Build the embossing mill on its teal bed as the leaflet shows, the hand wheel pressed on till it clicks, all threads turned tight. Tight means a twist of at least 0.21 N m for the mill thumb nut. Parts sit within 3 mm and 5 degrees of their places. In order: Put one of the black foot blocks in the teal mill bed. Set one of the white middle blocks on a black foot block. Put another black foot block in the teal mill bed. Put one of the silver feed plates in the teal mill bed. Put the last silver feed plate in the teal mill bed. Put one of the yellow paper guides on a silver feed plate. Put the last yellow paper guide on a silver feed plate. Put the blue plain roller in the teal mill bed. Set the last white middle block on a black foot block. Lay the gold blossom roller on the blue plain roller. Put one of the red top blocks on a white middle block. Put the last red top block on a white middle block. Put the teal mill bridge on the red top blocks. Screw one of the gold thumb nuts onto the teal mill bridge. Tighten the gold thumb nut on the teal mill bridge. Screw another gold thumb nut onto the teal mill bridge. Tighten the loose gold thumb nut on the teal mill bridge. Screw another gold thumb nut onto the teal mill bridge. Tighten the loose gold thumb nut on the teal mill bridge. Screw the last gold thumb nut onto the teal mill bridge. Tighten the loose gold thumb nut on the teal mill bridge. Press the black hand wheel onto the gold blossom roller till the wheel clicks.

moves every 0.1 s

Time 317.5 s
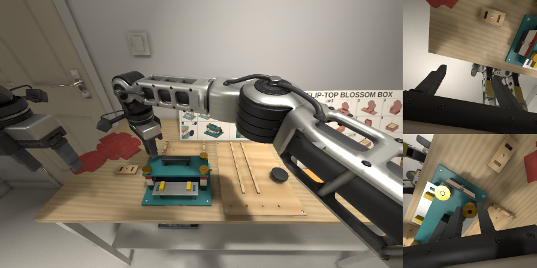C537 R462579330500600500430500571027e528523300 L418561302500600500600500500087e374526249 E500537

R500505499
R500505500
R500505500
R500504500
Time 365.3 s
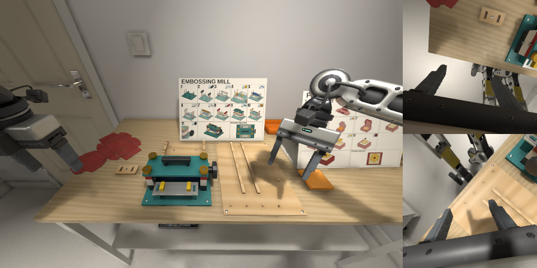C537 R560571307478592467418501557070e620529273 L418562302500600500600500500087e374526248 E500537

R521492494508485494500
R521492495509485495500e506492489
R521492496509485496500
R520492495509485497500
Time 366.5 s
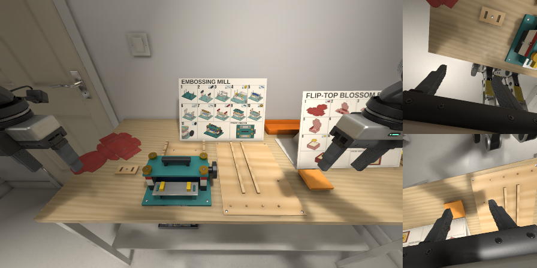C537 R583562302500600500400500499070e630527251 L418562302500600500600500500087e374526249 E500537

R500500500500500500500
hold
R500500500
hold
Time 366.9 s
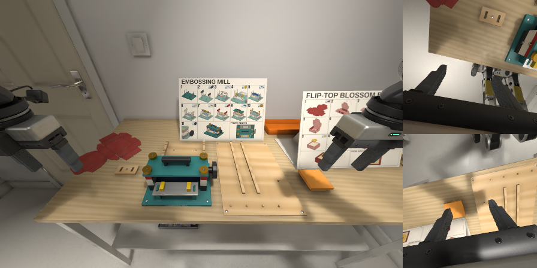C537 R583562302500600500400500500070e630527251 L418562302500600500600500500087e374526248 E500537

hold
hold
hold
hold
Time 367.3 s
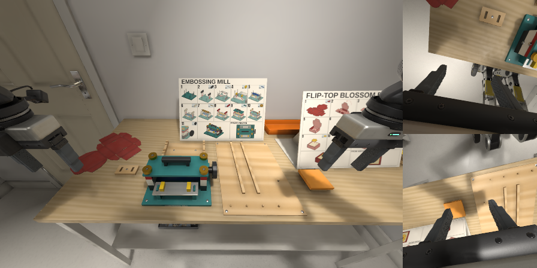C537 R583562302500600500400500500070e630527251 L418562302500600500600500500087e374526248 E500537

hold
hold
hold
hold
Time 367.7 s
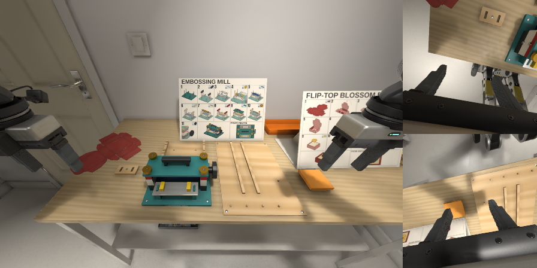C537 R583562302500600500400500500070e630527251 L418562302500600500600500500087e374526248 E500537

done
